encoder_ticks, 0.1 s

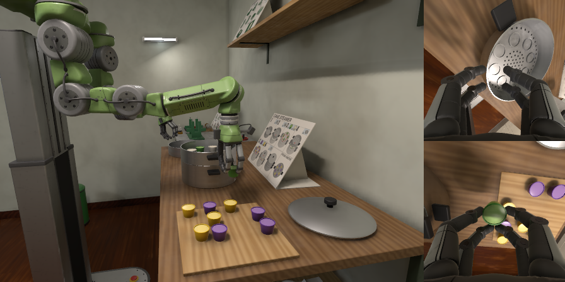R joints 11 3 73 25 136 125 -153, 563 -289 980, 0 -1 -100, 14 -99 1, 34, tips 18 -25 146, 18 26 147, -18 8 147, -18 -8 147. L joints 60 -4 53 55 158 131 -133, 391 528 943, 35 -22 -91, 77 -48 41, 29, tips 18 23 146, 18 -23 146, -18 -23 146, -18 23 147. Torso joints 799. Base. Camera 365 -1035 1242, 18 96 -21, 98 -19 -2
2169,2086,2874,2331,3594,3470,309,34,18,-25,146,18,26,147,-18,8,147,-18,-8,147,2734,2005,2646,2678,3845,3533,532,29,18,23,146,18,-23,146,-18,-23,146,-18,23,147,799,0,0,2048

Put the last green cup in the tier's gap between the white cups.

2100,2090,2907,2320,3565,3521,319,19,18,-18,144,18,16,144,-18,8,147,-18,-8,147,2734,2005,2646,2678,3845,3534,532,29,18,23,146,18,-22,146,-18,-23,146,-18,23,146,799,0,0,2048
